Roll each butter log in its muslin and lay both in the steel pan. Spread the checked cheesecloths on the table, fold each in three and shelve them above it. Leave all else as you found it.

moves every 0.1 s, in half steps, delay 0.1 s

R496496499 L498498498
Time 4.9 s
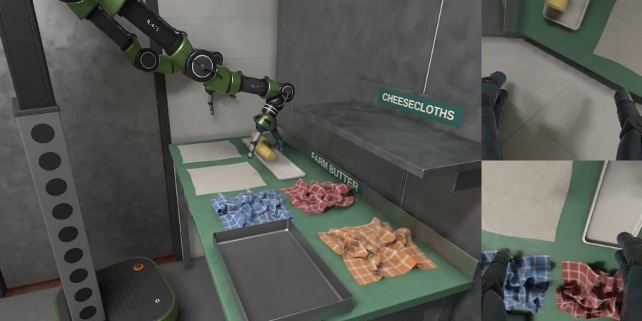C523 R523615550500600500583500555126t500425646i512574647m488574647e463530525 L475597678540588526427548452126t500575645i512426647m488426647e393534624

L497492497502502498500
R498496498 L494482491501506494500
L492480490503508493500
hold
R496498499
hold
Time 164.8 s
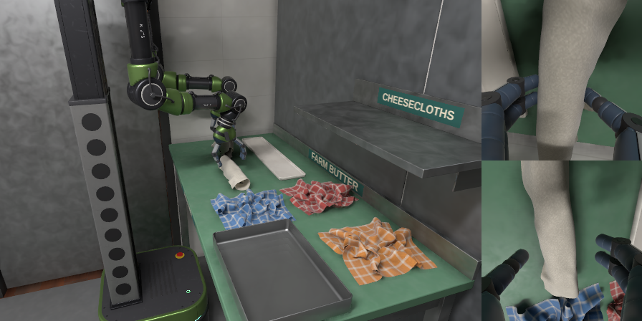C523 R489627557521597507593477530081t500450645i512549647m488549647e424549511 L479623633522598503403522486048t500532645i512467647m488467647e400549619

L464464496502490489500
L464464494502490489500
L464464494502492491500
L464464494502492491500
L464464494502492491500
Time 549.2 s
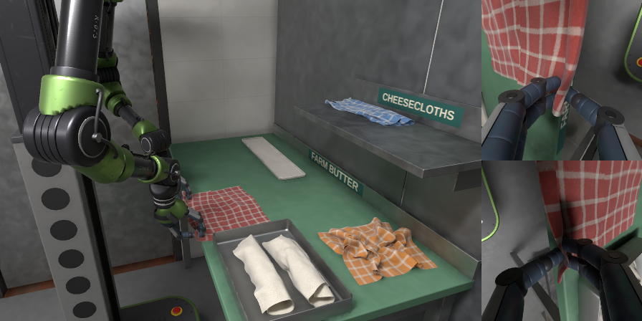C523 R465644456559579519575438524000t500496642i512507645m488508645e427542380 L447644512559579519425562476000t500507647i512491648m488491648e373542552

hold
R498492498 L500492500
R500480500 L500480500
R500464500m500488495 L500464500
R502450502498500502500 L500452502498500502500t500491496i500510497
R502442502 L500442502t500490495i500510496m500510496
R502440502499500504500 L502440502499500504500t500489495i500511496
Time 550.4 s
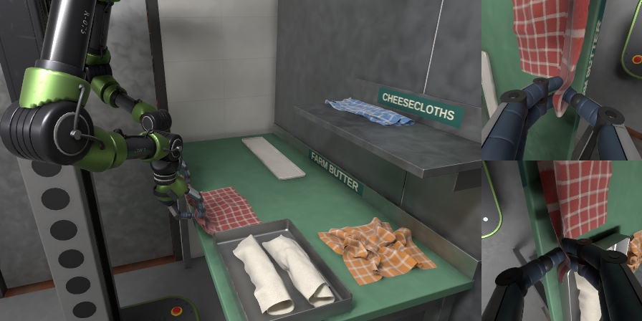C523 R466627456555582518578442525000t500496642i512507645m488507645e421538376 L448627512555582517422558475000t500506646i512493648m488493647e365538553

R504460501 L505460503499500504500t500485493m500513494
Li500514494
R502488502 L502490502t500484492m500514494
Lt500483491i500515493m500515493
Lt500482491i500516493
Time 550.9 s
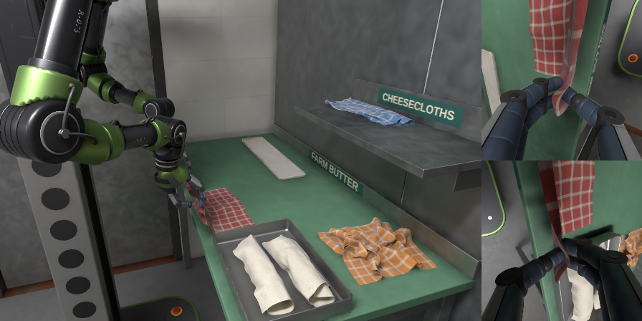C523 R467619456552584517579445526000t500496642i512507645m488507645e418538376 L448619513552584516420555474000t500506646i512493648m488493647e363538551

Lt500482490i500516492m500516493
Lt500481490i500517492
Lt500480489m500517492
Lt500479488i500518491
Li500519491m500518491
Lt500478488
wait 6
R500500498
hold
R500496498 L500494502
R500484500498500502500 L500482502500500502500
R500474502 L501474504
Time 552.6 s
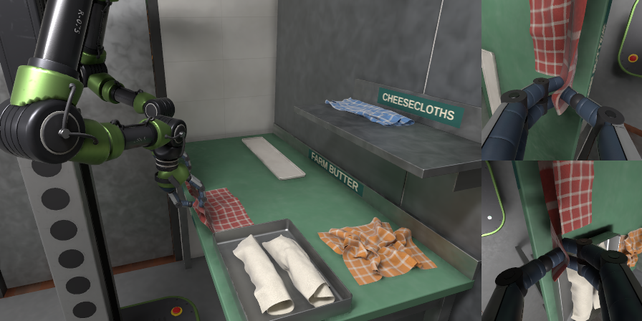C523 R467619456552584517579445526000t500496642i512507645m488507645e418538376 L449619513552584516420555474000t500505645i512494648m488494647e363538551

R503468503499500504500 L503470503499500504500
R509478504497500507500 L510478506497500507500
R520494508496502511500 L516494509496500511500
R529512512497500513500 L525512511497500513500
R538526514495500513500 L530526514495500515500
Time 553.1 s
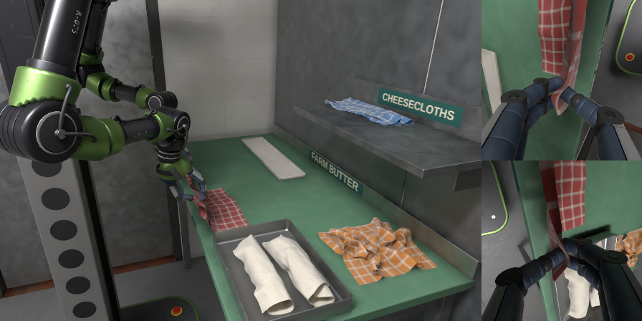C523 R468614457549586516582449527000t500496642i512507645m488507645e416539379 L450614514549586515418551473000t500505645i512494648m488494647e362538547

R545530517495500515500 L534532515495498515500
R545532517495500515500 L534532515495500515500
R545528517496500517500 L536530514495500515500
R542526515494500518500 L536526514496500517500
R542524515494500518500 L538524514494500518500
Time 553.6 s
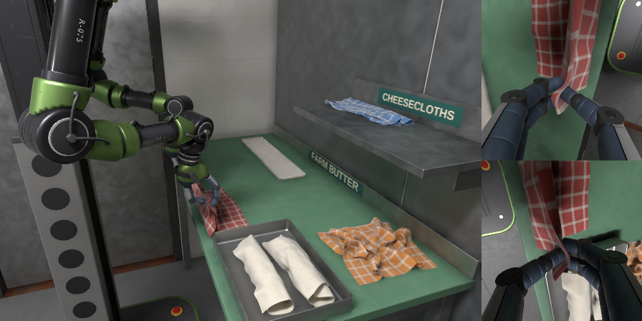C523 R476620460539591513587459528000t500496642i512507645m488507645e415545394 L457621516539591512413541472000t500505645i512494648m488493647e368544535

R542524515494500518500t500513493 L538524514494500520500
R542526515494500518500 L538524514494500520500
R540526514494500518500 L538526514496500519500
R538528514494500518500 L536528513496500517500
R536528513494502518500 L534530513496500517500
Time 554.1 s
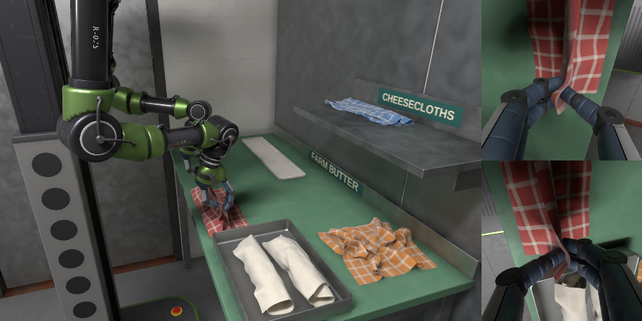C523 R485626464526596509591472530000t500496642i512507645m488507645e424549408 L465626519526596508408527470000t500505645i512494648m488493647e382549528

R536530513494500518500 L531530511494500518500
R533532511494500518500m500488495 L529532512494500518500
R533534511494500518500 L529534512494500518500i500519490m500519491
R531536509494500518500 L529536510494500518500
R529534510493500516500 L525534509496500517500
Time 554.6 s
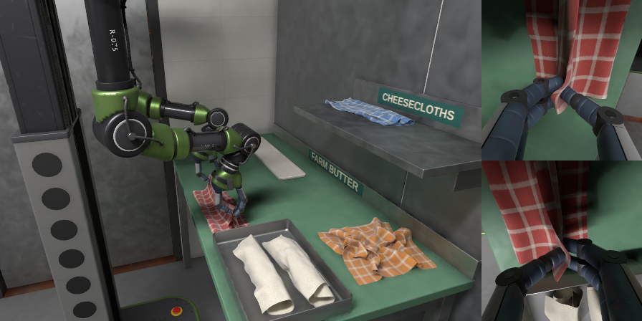C523 R493633466513599504594486531000t500496642i512507645m488507645e436551419 L471633522513599504406514470000t500505645i512493648m488493647e398551526

R522528507495500513500i500488494 L520528508497500515500
R515520505496500509500 L512518506498500509500
L505510503499500504500
hold
hold
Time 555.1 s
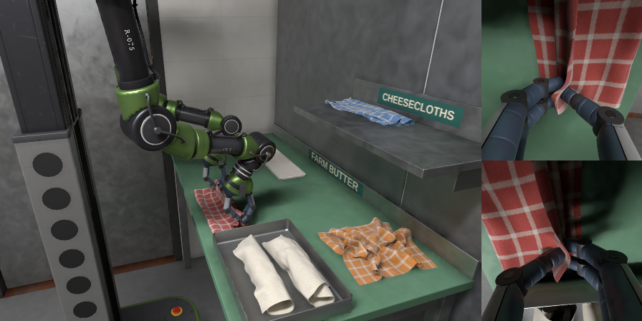C523 R497639468503600501595496531000t500496642i512507645m488507645e446551427 L475639523504600501405504469000t500505645i512493648m488494647e409551526

hold
L500498500
hold
hold
hold
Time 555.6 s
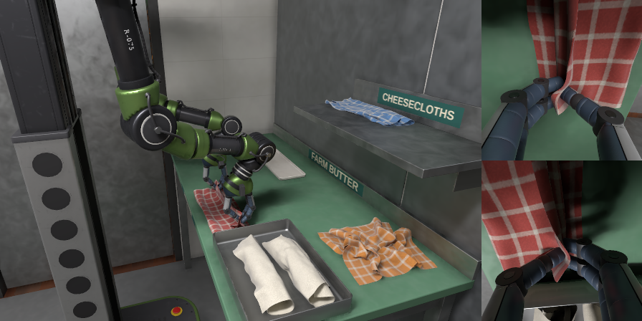C523 R497639468503600501595497531000t500496642i512507645m488507645e447551427 L476639523503600501405503469000t500505645i512494648m488494647e410551526

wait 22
Rt500513493
hold
hold
hold
hold
hold
hold
hold
hold
hold
hold
hold
hold
hold
hold
R504502501500500502500 L505502503498500502500
R511504502 L509504504
L511504504
R506500501498500502500 L504502501500500502500
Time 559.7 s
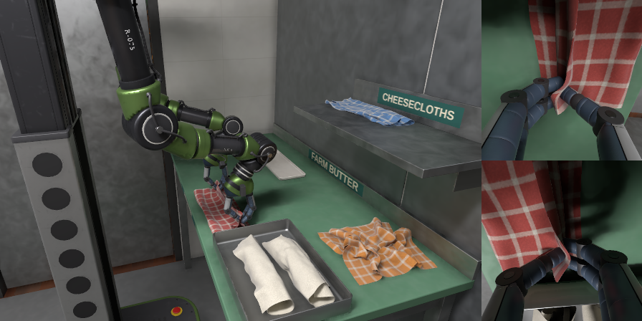C523 R498640468503600501595497531000t500496642i512507645m488507645e448551428 L476639524502600500405502469000t500505645i512494648m488494647e412551526

hold
L498498500
hold
hold
hold
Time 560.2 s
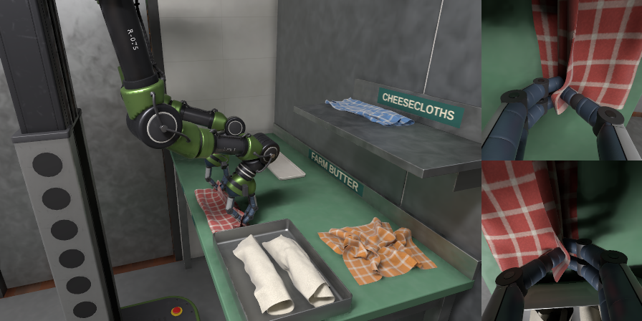C523 R499640468501600500595499531000t500496642i512507645m488507645e449550429 L477640524501600500405501469000t500505645i512494648m488494647e413551526

hold
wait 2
R502500500 L502500500t500479488m500518491
R506500501t500508497i500493497m500493497 L504498501t500484491i500514493m500514493
R509498502t500496501i500502500m500502500 L509498502t500500497i500500497m500500497
R511498502t500490503i500507501m500507501 L509498504t500503500i500499499m500499499
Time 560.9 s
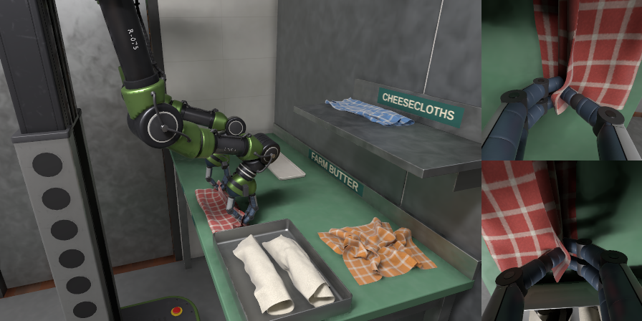C523 R499640469501600500595499531000t500496642i512507645m488507645e450550429 L478640524501600500405501469000t500505645i512493648m488493647e414551526

R509498502t500483503i500513501m500513501 L509498504t500513501i500489500m500489500
R509498502t500489503i500508502m500508502 L509498504t500510501i500494500m500493500
R509498504t500488501i500511501m500511501 L509498502t500514500i500488500m500487500
R511498504t500496500i500504500m500505500 L511498504t500503500i500497500m500497500
R513498505502500498500t500495500i500506500m500506500 L513498503500500498500t500508500i500491500m500492500
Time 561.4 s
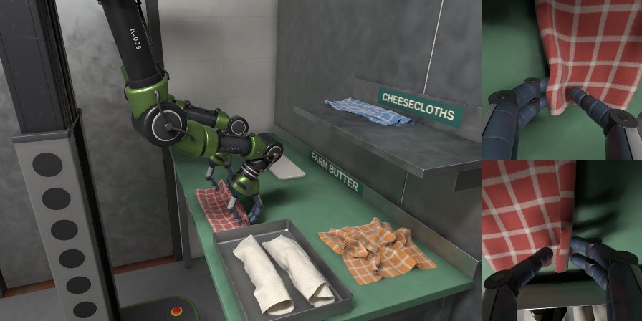C523 R502640469501600500595499531023t500479646i512520647m488519647e452550430 L480640525501600500405501469019t500519645i512483647m488483646e416551526

R516496507t500497500 L518498506501500496500t500504500i500495500m500496500
R518496506501500496500t500497500m500503500 L518498506t500506500i500494500m500494500
R520496506501500496500t500498500i500502500m500502500 L520496506501500496500i500496500
R520498506501500496500 L520496506m500497500
R520498506501500496500t500499500 L518496506501500496500
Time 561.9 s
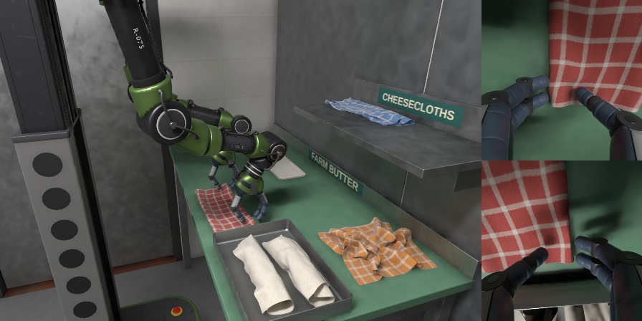C523 R506639471503600501595496531032t500475646i512524647m488524647e454549431 L484639526504600501405504469032t500525645i512476647m488476646e419550527

L513498503
hold
hold
hold
hold
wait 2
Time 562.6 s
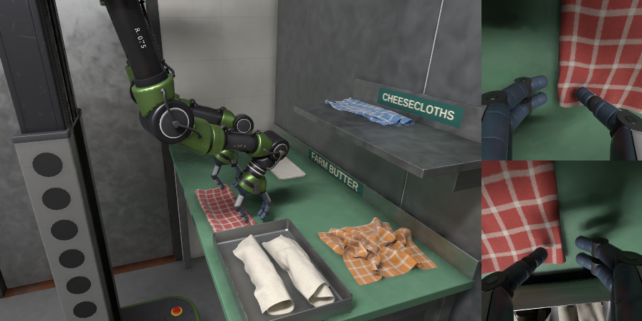C523 R508639471505600501595495531033t500474646i512525647m488525647e455549432 L487639527505600501405505469034t500526645i512475647m488475646e420550527

R498498498
L498498498
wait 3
R496486501503500495500t500499500i500502500m500502500 L498488498501500496500t500501500i500499500m500499500
R492474502504500491500t500497500i500504500m500504500 L497474497504500491500t500504500i500497500m500497500
R486456501507500484500t500497500 L494456491505500485500
R480444502508502482500t500496500i500503500m500503500 L491444488503498479500t500504500i500496500m500496500
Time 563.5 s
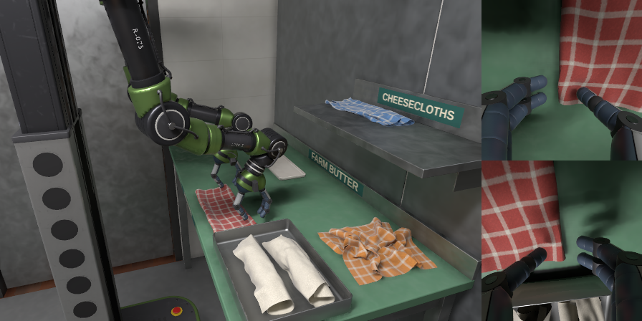C523 R508637472508600503595492531037t500472646i512527647m488527647e453550431 L487637526508600502405508469037t500528645i512473647m488474646e418550527

R474438502514502480500t500497500i500503500m500503500 L486438483499498476500t500503500i500497500m500497500
R470438503521502483500t500496500i500503500m500503500 L485438481494498475500t500504500i500496500m500496500
R466442504523502485500i500503500m500504500 L485440477490498476500
R462442506526502486500t500497500i500504500 L482442473488498474500t500503500i500496500m500496500
R457444508524502487500t500497500i500504500m500504500 L477446468488498474500t500503500m500496500
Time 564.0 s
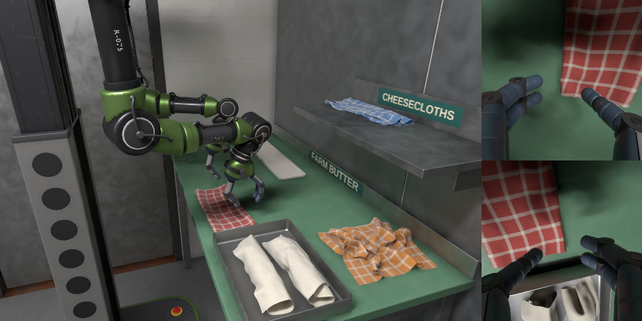C523 R502624472521597515593476527047t500467646i512531647m488531647e439551421 L484624522525597500409524467047t500533645i512469647m488469646e403551526

R453448509524502487500t500496500i500504500 L474448465488498474500t500503500i500496500m500496500
R455456508520502489500m500503500 L475456469491498477500
R462468506516502490500 L480466474492498483500
R479480505511500493500 L486482483
R490492502 L494492491497500495500
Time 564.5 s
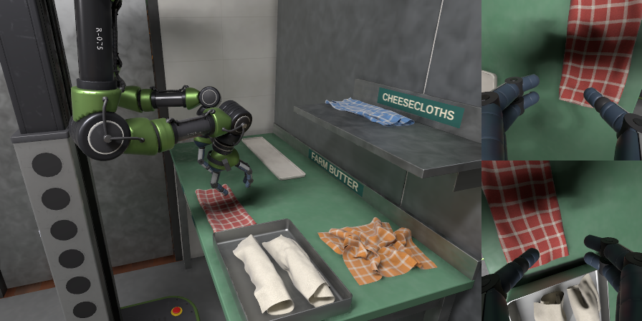C523 R494614474529591528591464522054t500463646i512535647m488535647e426550411 L480614516541591494414536464054t500536645i512465647m488465646e387550526

hold
hold
hold
hold
R505484495501502496500t500503500i500498500m500498500 L506484499503500495500t500498500i500502500m500502500
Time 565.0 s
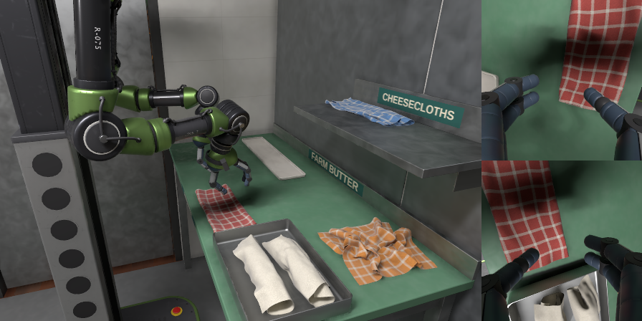C523 R493614475530591530590463521055t500463646i512535647m488535647e424550410 L480614515542591493414537464054t500536645i512465647m488465646e385549526

R516466490502502489500t500507499i500495499m500495499 L516466498506498490500t500493499i500505499m500505500
R531442485502504481500t500502500i500498500m500498500 L530442497509496484500t500498500i500502500m500501500
R545426480503504475500t500508498i500493499m500493499 L538424496512496479500t500492498i500507499m500506499
R552414478504506470500t500502500i500497500m500497500 L546414494515496474500t500498500i500503500m500503500
R554410478504506470500t500505500i500497500m500497500 L548410493515494474500t500496500i500503500m500504500
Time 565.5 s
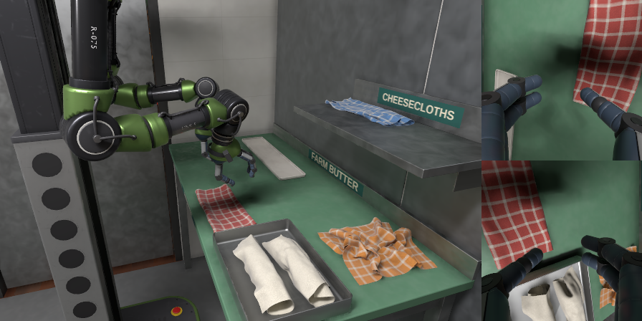C523 R499604472540586530586453519043t500470645i512530646m488530646e422549409 L485604515550586499419547464043t500530644i512470646m488469646e385549527

R554410478503506469500t500510498i500492499m500492499 L552410493514494472500t500490498i500507499m500508499
R556410477503506469500t500501500i500499500m500499500 L552410493515494474500t500497501i500504501m500504501
R558412477502504471500t500504499i500495499m500496499 L554410492515496474500t500498500i500503500m500503500
R559410479502504473500t500498502i500499501m500499501 L554410492515496476500t500503502i500501501
R559406479500504473500t500502500i500498500m500498500 L555408490513498477500t500501501m500501500
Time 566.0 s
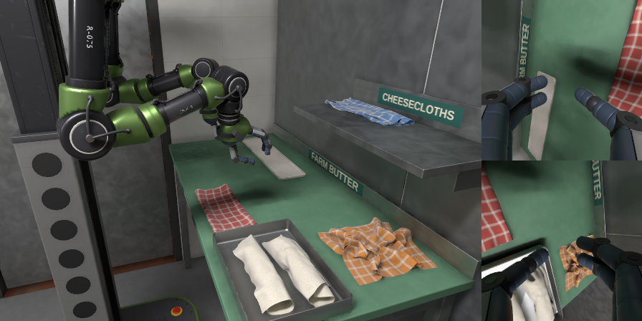C523 R512585467559575531575435515032t500476644i512525646m488525646e419549410 L497585514566575510431565468033t500525645i512475646m488475646e389550528

R558404477500502473500t500499501i500500501m500499501 L555404490514498478500m500500501
R558402477501502475500t500502500i500498500m500499500 L555402488514498480500m500501500
R560402476501502475500t500499501i500501501m500501501 L556400485514498480500t500499500i500501500m500501500
R561404478501502475500t500503500i500498500m500498500 L558404485514498480500
R563408480501504475500t500499500i500499500m500500501 L560408484514498478500
